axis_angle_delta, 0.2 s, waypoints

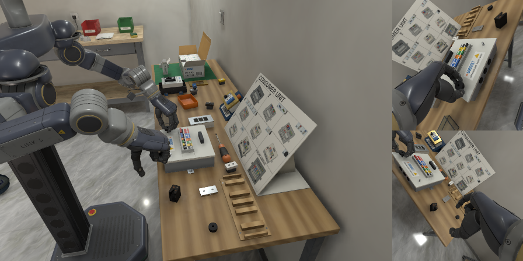R 399 -405 225, 0 0 -100, 91 42 0, 38, tips 11 9 124, 20 79 124, 6 46 63, -11 43 56, -22 42 51. L 444 -18 87, 0 0 -100, -81 58 0, 19, tips 15 -30 124, 24 -63 126, 6 -64 125, -10 -43 56, -22 -42 51. Base. Camera 441 -902 656, 12 82 -56, 99 -16 -4

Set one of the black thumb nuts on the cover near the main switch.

right position: 0.0 0.0 0.0; gripper: 3.8; thumb: 0.0 0.0 0.0; index: 0.0 0.0 0.0; middle: 0.0 0.0 0.0; ring: 0.0 0.0 0.0; little: 0.0 0.0 0.0
left position: 0.0 0.0 -0.2; gripper: 0.4; thumb: 0.2 -1.8 -0.5; index: -0.2 1.1 -0.3; middle: 0.0 0.8 -0.3; ring: 0.0 0.0 0.0; little: 0.0 0.0 0.0
base: 0.0 0.0 0.0
